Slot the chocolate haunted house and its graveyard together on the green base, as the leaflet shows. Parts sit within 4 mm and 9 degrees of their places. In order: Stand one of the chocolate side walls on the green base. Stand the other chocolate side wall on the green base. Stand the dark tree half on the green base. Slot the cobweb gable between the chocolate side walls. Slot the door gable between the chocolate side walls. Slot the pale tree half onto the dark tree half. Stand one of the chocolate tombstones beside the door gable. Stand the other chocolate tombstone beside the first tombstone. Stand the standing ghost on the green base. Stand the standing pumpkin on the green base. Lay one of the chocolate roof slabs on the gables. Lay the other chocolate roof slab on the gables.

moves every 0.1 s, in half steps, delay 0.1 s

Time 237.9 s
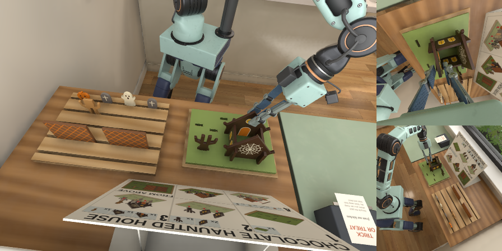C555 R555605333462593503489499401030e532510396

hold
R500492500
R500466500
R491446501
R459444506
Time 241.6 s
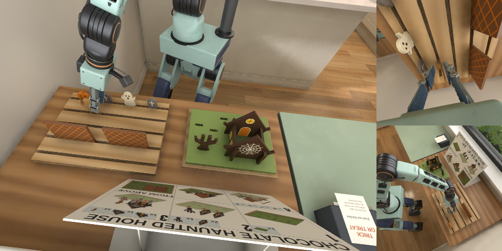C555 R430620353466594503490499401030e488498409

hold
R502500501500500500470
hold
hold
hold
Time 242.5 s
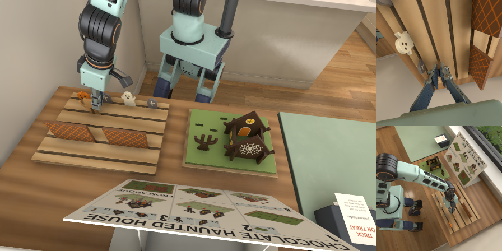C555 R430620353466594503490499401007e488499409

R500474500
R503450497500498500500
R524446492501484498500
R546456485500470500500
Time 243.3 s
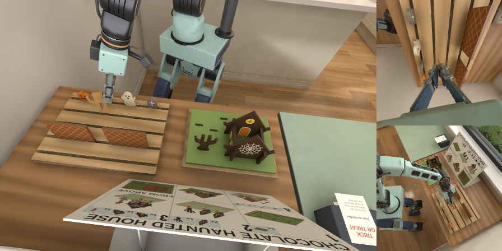C555 R446605348466594492520499402007e495492421

R579480476501464498500
R579480476501464498500
R582480475500462500500
R581482477500462500500
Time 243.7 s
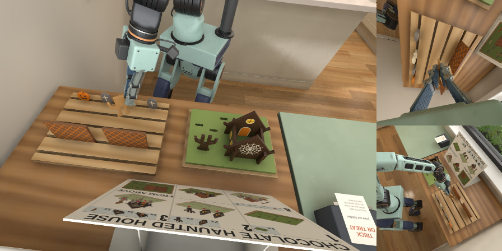C555 R464600342469594484546500411007e499490427

R581482477501464498500
R582482475501464498500
R579484476501464498500
R579486476501462498500
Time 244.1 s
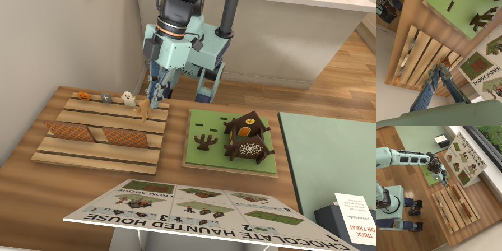C555 R482596337475594476569500428007e502489430

R581486477498462499500
R584484476498462499500
R584486476500464500500
R582490475501462498500
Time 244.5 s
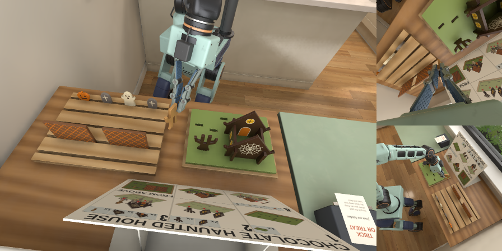C555 R502593331483594470589501453007e504489430

R577496477501462498500
R572500480501462498500
R553506483498464499500
R533512491498466499500
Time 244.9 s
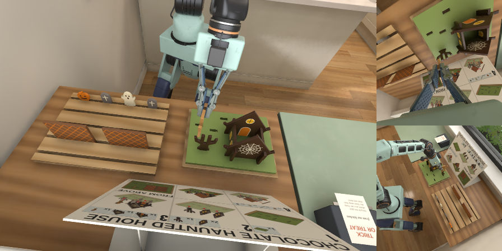C555 R517593326492594467598501480007e505490427

R516510497499478497500
R504504500
hold
hold
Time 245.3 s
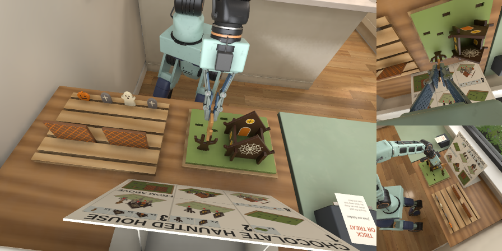C555 R520594326497594466599500490007e505490427

hold
R498504499
R497508501
R497510501
R497510501
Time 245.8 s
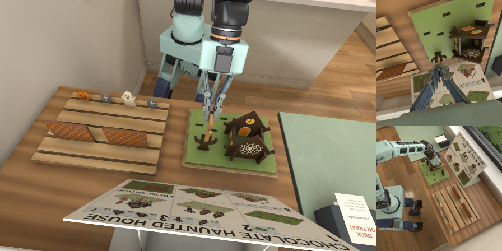C555 R519595326497594466599500490007e505490426

R500512500
R500512500
R500510500
R499510502
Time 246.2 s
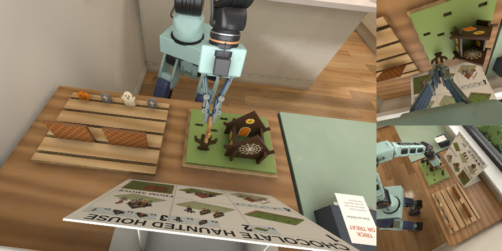C555 R519598326497594466599500490007e504490425

R500512500
R500512500
R500512500
R500510500
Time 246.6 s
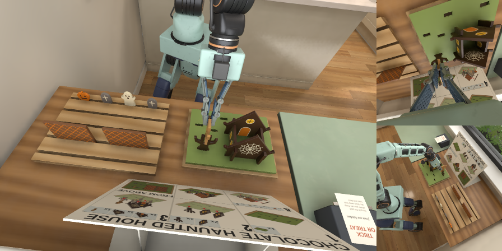C555 R519600326497594466599500490007e504491424

R500510500
R500510500
R500512500e493502491
R500512500
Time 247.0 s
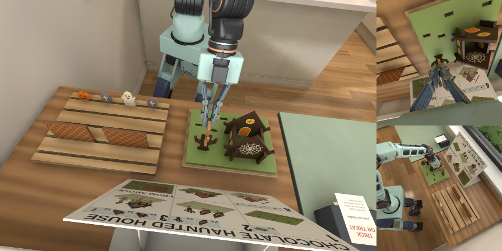C555 R519603326497594466599500490007e504491422

R499510502
R501510503
R500512500
R499512497
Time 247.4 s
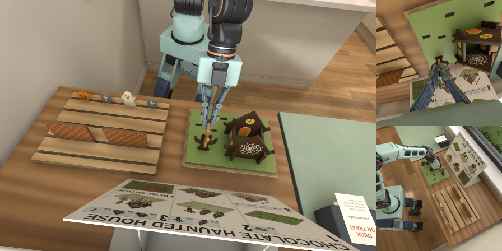C555 R519605327497594466599500490007e503491421

R500510500
R500510500
R500510500
R500512500
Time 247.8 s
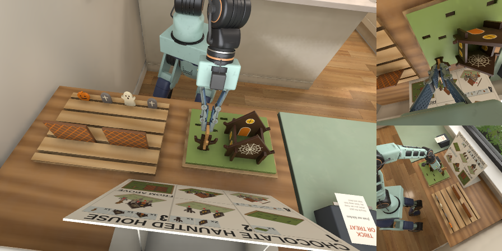C555 R519608326497594466599500490007e503492420

R500512500
R500510500
R499510502
R499512502
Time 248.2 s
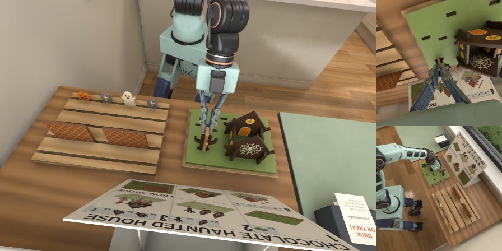C555 R519611326497594466599500490007e503493418

R500510500
R501510498
R500510500
R500512500
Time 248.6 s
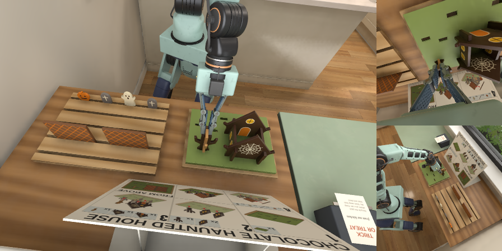C555 R519613326497594466599500490007e504493417

R500512500
R500512500
R500510500
R500510500
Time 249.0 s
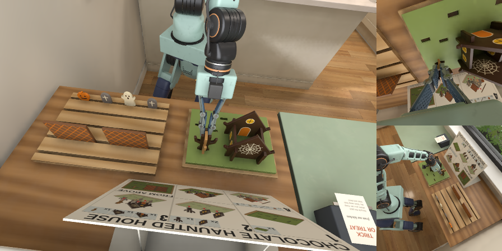C555 R519615326497594466599500490007e504494415

hold
R499506502502500501500
hold
hold
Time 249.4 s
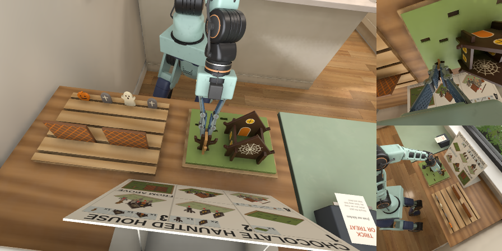C555 R519616326496594465599500490007e504494415

R500500500500500500500
hold
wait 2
R500500500500500500522
hold
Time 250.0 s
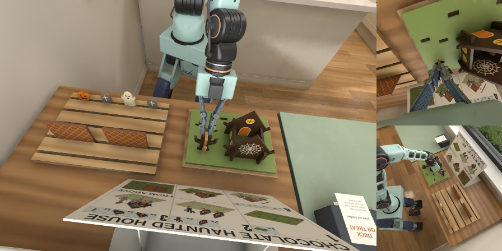C555 R519616326496594465599500490011e504494415

hold
hold
hold
hold
R500494500
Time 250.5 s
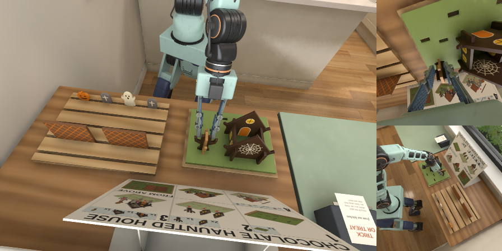C555 R519616326496594465600500490029e504494415

R500476500502500501500
R497460503502506501500
R493456506503520499500
R488458510503532499500
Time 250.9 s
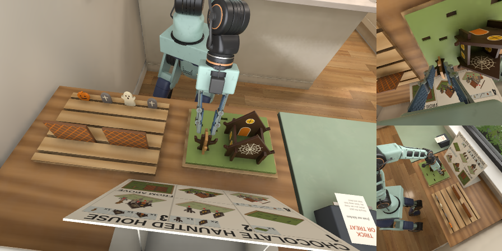C555 R518608327494594467599500483029e504492419

R475464521501538498500
R464472529501538498500
R459484536503536497500
R454492536503538497500
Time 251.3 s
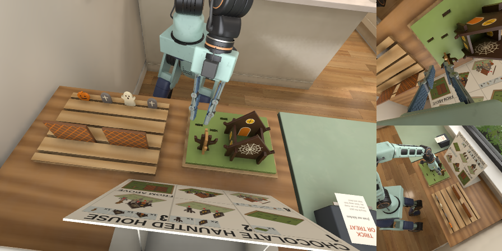C555 R511602333487595470590498456029e505490427

R454498536503538499500
R456502537503536499500
R454504536503536499500
R454506538503538499500
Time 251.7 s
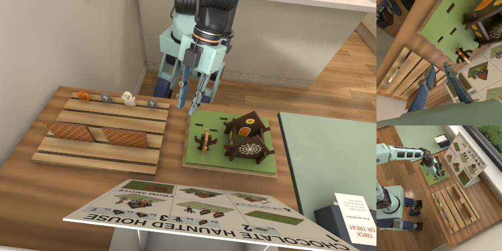C555 R501602341481595476574497433029e505489431

R456510537503538499500
R456510537503538499500
R454512536503536499500
R457512535503536499500
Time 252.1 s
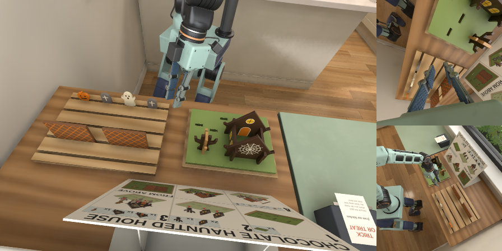C555 R492605349477596483552497415029e505488433

R456514537503538499500
R457516535503536499500
R458518533503536499500
R463520531503538499500
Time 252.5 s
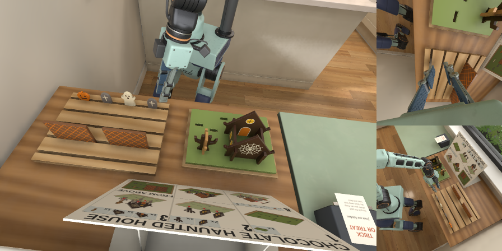C555 R483608356475596490529498404029e504488434

R469520525503538499500
R476520519503536499500
R483518511503536499500
R491514507501530498500
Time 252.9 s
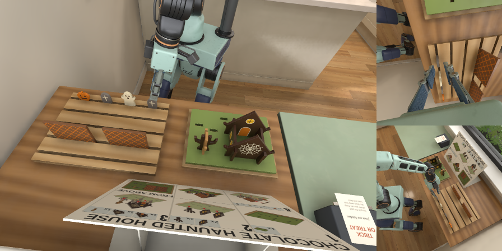C555 R476613362476597500497499400029e502489429

R497508503500516500500
hold
R500500500500500500500
hold
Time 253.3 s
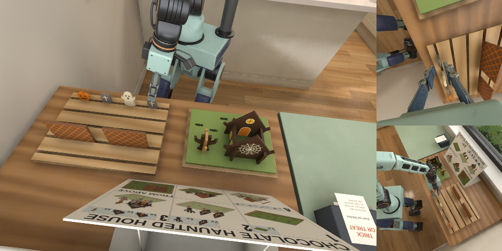C555 R476614362476597502490499401029e502490427

hold
R494530500
R487556500501500498500
R487550500
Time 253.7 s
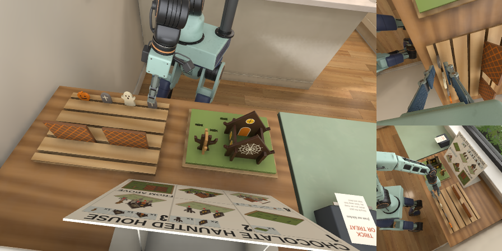C555 R475620362477597502490500401029e501491423

R494526500
hold
R500502500
hold
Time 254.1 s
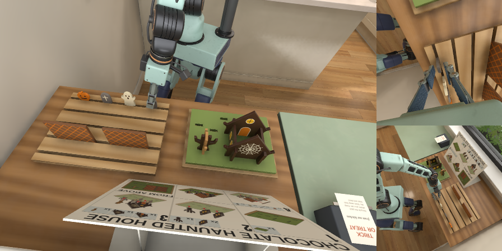C555 R474623362477597502490500401029e500492420

R500500500500500500471
hold
hold
hold
hold
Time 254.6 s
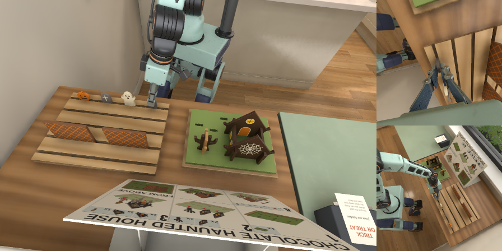C555 R474623362477597502490500401008e500492420

hold
hold
hold
R500474500
R505450498
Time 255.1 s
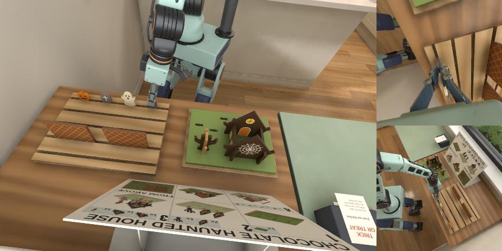C555 R474623362477597502490500401007e500492420

R533448487
R562460472
R585474461
R594486458
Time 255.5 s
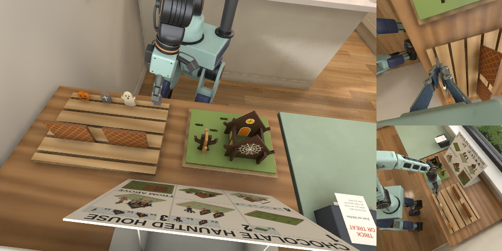C555 R481613359477597502490499401007e502490426

R597494457
R600498456
R599502458
R599506458
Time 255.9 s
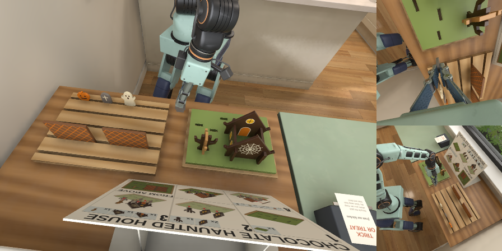C555 R505611348477597502490500401007e509494416

R594510458
R589516461
R566524471
R543528482
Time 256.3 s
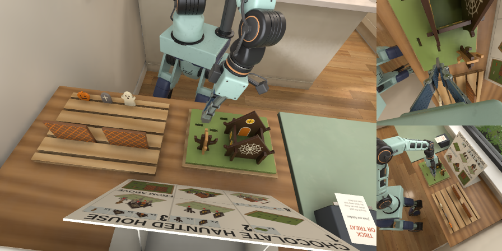C555 R523613340477597502489500401007e514498408

R521518491
hold
hold
hold
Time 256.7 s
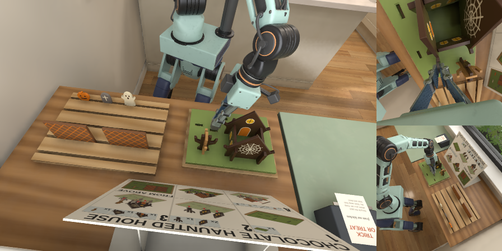C555 R529617337477597502490500401007e517501403

hold
R500502500
R499504502
R499508502
R500510500
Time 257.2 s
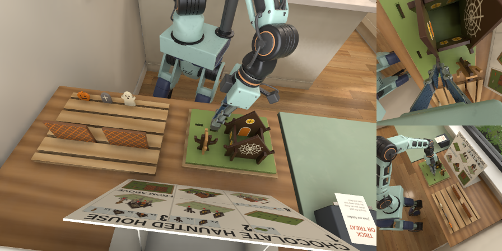C555 R529617338477597502490499401007e517501403

R500510500
R500512500
R499512502
R500512500
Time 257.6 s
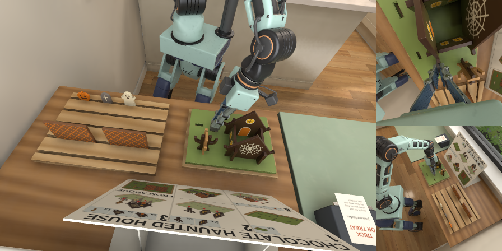C555 R529620338477597502490499401007e517502402

R500512500
R500508500
hold
hold
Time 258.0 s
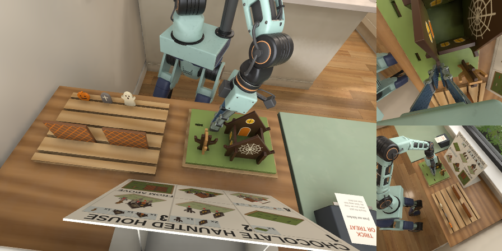C555 R529622338477597502490499401007e518502401

R500502500500500500523
hold
R500500500
hold
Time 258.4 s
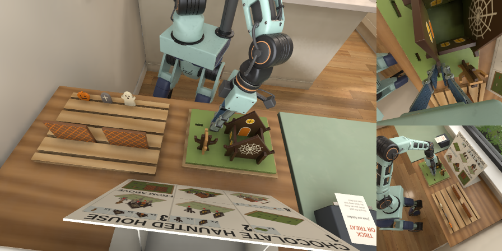C555 R529622338477597502490499401025e518502401

hold
hold
R496486500e487494506
R486460503
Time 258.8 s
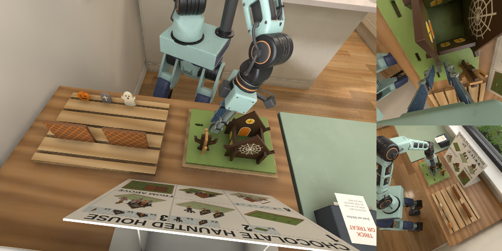C555 R529622338477597502490499401030e518502401

R464446510
R437444519
R416454526501500503500
R406468529
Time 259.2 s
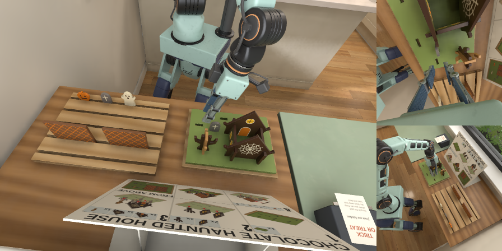C555 R516609342477597501490499401030e511495412

R404478528501500503500
R402484530500500504500
R399488531
R402492530500500504500
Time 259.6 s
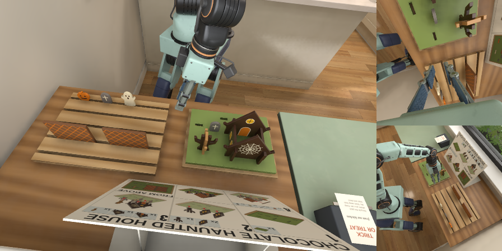C555 R494605349475597502490499401030e505491421

R402496528502500505500
R402498530502500505500
R400500529500500504500
R402502530500500504500
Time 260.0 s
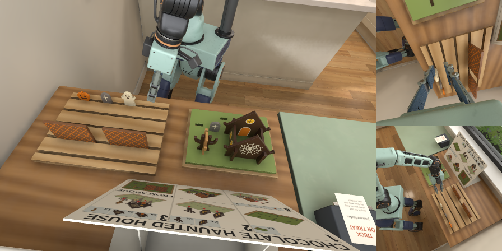C555 R472605355472596502490500401030e501490426

R402504530500500504500
R403508530500500504500
R404514528500500504500
R405522525
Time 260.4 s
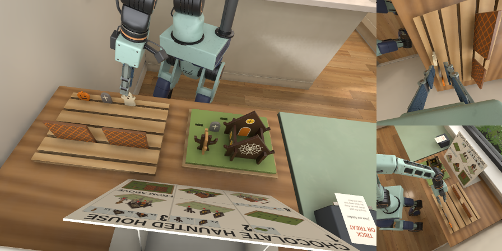C555 R450607362470595503490500400030e497490427

R422526520499500504500
R446530514
R469524508
R489512502
